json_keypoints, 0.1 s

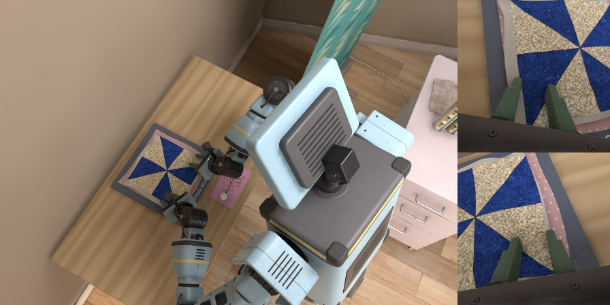R 497 33 32, 70 7 -71, 12 -99 2, 34. L 469 213 33, 69 -10 -72, -16 -99 -1, 33. Base. Camera 84 522 1594, 20 -35 -91, -76 -64 8
{"right": {"points": [413.7, 23.8, 117.7, 493.9, 59.1, 31.5, 500.5, 6.0, 32.5]}, "left": {"points": [385.9, 225.0, 119.3, 464.6, 186.5, 33.1, 472.9, 238.7, 33.5]}, "base": [0.0, 0.0, 0.000]}

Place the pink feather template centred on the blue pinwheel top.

{"right": {"points": [392.2, 0.5, 118.8, 472.4, 35.7, 32.5, 478.9, -17.4, 33.5]}, "left": {"points": [356.8, 237.4, 121.3, 435.3, 198.9, 35.0, 443.6, 251.1, 35.5]}, "base": [0.0, 0.2, 0.000]}
